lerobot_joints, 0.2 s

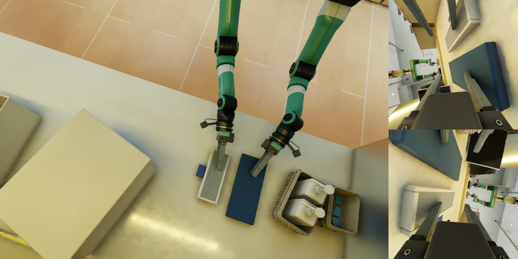R joints -19 39 49 -21 -19 -68, 651 -8 63, 92 19 -34, 33 7 94, 56. L joints 1 29 69 34 -33 -127, 629 132 64, 89 -30 -34, -32 11 -94, 55. Torso joints 319. Base. Camera 846 -103 942, -33 -5 -94, -32 95 6
{"right_j1.pos": -18.9, "right_j2.pos": 39.1, "right_j3.pos": 49.2, "right_j4.pos": -21.4, "right_j5.pos": -19.4, "right_j6.pos": -67.6, "right_grip.pos": 70, "left_j1.pos": 0.6, "left_j2.pos": 28.7, "left_j3.pos": 68.7, "left_j4.pos": 34.3, "left_j5.pos": -33.2, "left_j6.pos": -126.6, "left_grip.pos": 69, "t1.pos": 318.6, "forward.pos": 0.0, "left.pos": 0.0, "turn_left.pos": 0.0}

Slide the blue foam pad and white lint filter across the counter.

{"right_j1.pos": -19.0, "right_j2.pos": 34.6, "right_j3.pos": 56.2, "right_j4.pos": -19.2, "right_j5.pos": -21.9, "right_j6.pos": -69.9, "right_grip.pos": 70, "left_j1.pos": 0.4, "left_j2.pos": 25.0, "left_j3.pos": 72.7, "left_j4.pos": 32.7, "left_j5.pos": -33.2, "left_j6.pos": -124.9, "left_grip.pos": 70, "t1.pos": 318.3, "forward.pos": 0.1, "left.pos": 0.0, "turn_left.pos": 0.0}
